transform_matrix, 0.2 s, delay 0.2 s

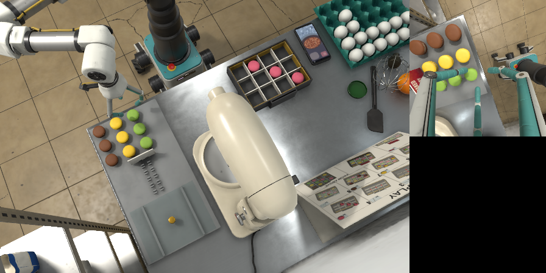R 433 -325 68, 0 0 -100, -62 78 0, 57, tips 0 -35 199, 30 18 199, -30 17 199. Base. Camera 966 -276 1189, -26 11 -96, 48 87 -3
matrix: -0.784 -0.620 0.000 0.433 -0.620 0.784 0.000 -0.325 0.000 0.000 -1.000 0.068; gripper: 0.057; thumb: 0.000 -0.035 0.199; index: 0.030 0.018 0.199; middle: -0.030 0.017 0.199
base: 0.000 0.000 0.000

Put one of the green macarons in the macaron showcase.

matrix: -0.785 -0.619 0.002 0.434 -0.619 0.785 -0.002 -0.325 0.000 -0.003 -1.000 0.052; index: 0.029 0.017 0.199; middle: -0.031 0.018 0.200
